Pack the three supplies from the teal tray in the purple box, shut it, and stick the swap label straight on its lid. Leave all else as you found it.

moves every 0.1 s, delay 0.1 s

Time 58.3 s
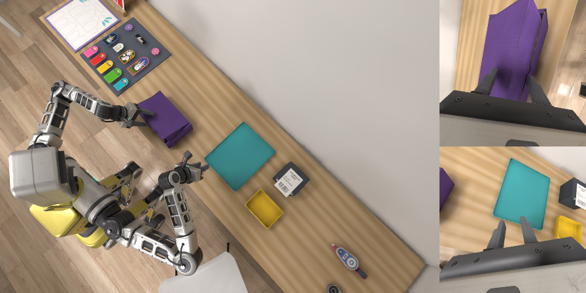C575 R482745294550577540586457474031e472721204 L412757351557581514440553440066e319734375

R529498474494486489500 L495511495495500505500
R529498474494486489500 L496514497498500503500
R529498474493486488500 L497516498
R529498475493486488500 L498517499
R529498475493486488500 L499516499
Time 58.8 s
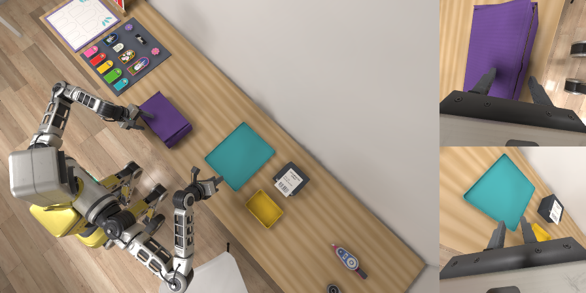C575 R499743280555570545578437501031e463730187 L410762349551586507436543437069e320736374

R529498474493486489500e483514483 L500515500
R529498474493486489500e485514486 L500511500
R529497475494486488500
R528498476494486489500
R526499477494487490500
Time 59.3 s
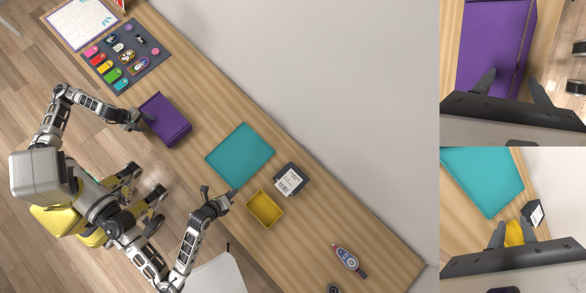C575 R515742266557563552559424527031e454736178 L410767349551586508436544437069e318739374

R521499482495489491500
R515499487496492493500
R508499493
hold
hold
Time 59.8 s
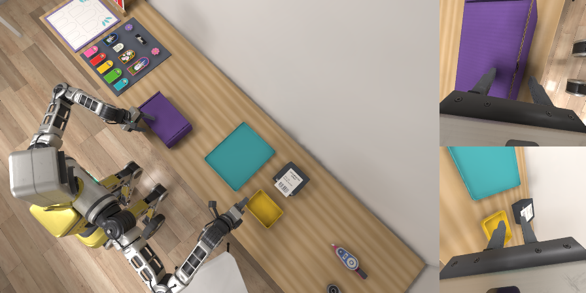C575 R525741258556559557542420542031e451738176 L410767349551586508436544437069e318739374

hold
hold
hold
R500501502
hold
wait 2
